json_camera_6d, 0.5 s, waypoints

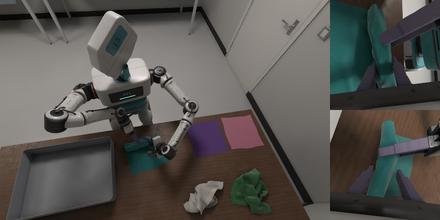R -170 203 1065, 38 75 55, 34 44 -83, 64. L -117 208 1095, -53 -9 84, -22 -94 -24, 37. Base. Camera 1888, 6 -51 -86
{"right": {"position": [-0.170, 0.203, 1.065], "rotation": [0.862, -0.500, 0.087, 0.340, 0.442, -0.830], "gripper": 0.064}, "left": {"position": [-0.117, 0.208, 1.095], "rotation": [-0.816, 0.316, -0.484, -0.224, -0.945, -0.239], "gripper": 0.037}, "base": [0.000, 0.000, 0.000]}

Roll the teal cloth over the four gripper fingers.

{"right": {"position": [-0.170, 0.202, 1.065], "rotation": [0.851, -0.514, 0.109, 0.330, 0.361, -0.872], "gripper": 0.064}, "left": {"position": [-0.117, 0.208, 1.093], "rotation": [-0.809, 0.348, -0.475, -0.179, -0.914, -0.365], "gripper": 0.027}, "base": [0.000, 0.000, 0.000]}
